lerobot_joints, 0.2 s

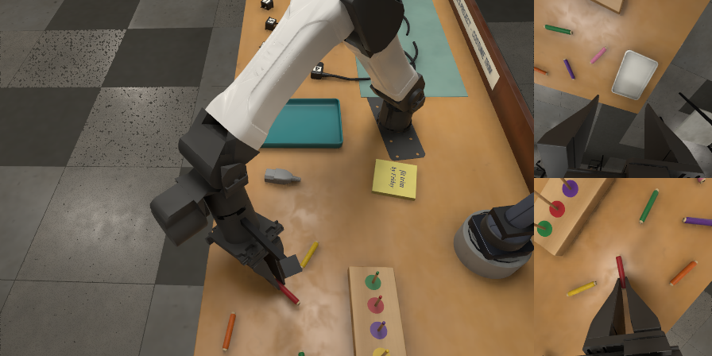R joints 34 36 85 58 68 85, 344 18 27, -20 31 -93, 78 62 4, 8. L joints 1 22 77 79 91 1, 396 297 129, 5 2 -100, -1 100 2, 75. Camera 356 232 593, -2 -59 -81, -99 11 -5
{"right_j1.pos": 34.1, "right_j2.pos": 36.1, "right_j3.pos": 85.2, "right_j4.pos": 58.3, "right_j5.pos": 68.1, "right_j6.pos": 85.2, "right_grip.pos": 11, "left_j1.pos": 0.8, "left_j2.pos": 21.7, "left_j3.pos": 76.5, "left_j4.pos": 79.0, "left_j5.pos": 91.0, "left_j6.pos": 1.4, "left_grip.pos": 100}

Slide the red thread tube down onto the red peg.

{"right_j1.pos": 35.9, "right_j2.pos": 31.2, "right_j3.pos": 85.9, "right_j4.pos": 58.6, "right_j5.pos": 68.6, "right_j6.pos": 80.0, "right_grip.pos": 8, "left_j1.pos": 0.8, "left_j2.pos": 21.7, "left_j3.pos": 76.5, "left_j4.pos": 79.0, "left_j5.pos": 91.0, "left_j6.pos": 1.4, "left_grip.pos": 100}
